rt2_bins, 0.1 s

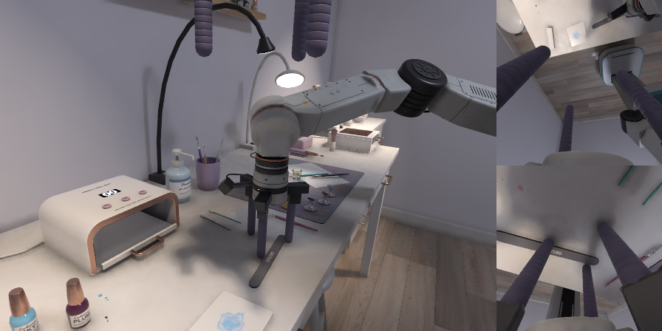R 592 243 12, 0 0 -100, 97 -25 0, 79. L 495 445 371, 0 0 -100, 0 -100 0, 116. Camera 349 713 349, 50 -80 -31, -84 -54 3

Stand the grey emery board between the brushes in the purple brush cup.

0 124 129 128 128 128 142 80 128 128 128 128 128 128 0
